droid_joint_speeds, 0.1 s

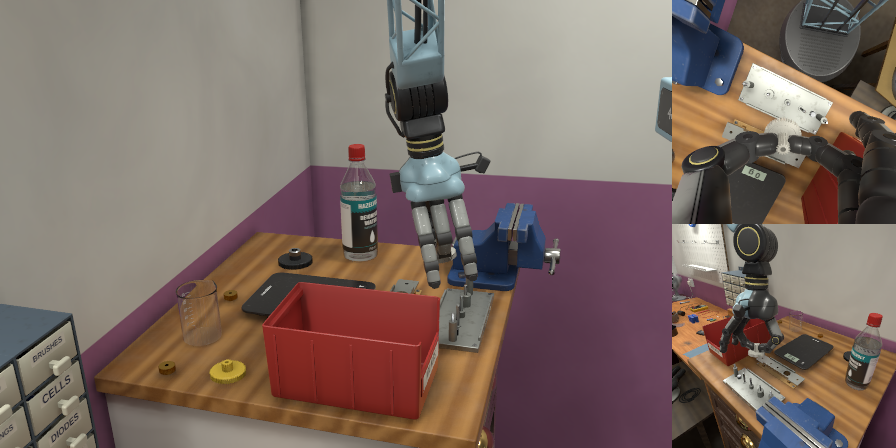R joints -5 55 -37 125 -116 -31 1, 469 -228 136, -13 1 -99, -10 100 2, 8, tips 0 -18 158, 30 94 176, 0 13 160, -30 94 176. Torso joints 806. Camera 587 925 643, 5 -93 -36, -100 -3 -5

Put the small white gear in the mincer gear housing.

[0.42, -0.26, 0.55, 0.29, 0.69, 0.58, -1.09, 1.00, 0.000, 0.000, 0.000, 0.000, 0.000, 0.000, 0.000, 0.000, 0.000, 0.000, 0.000, 0.000, 0.002]
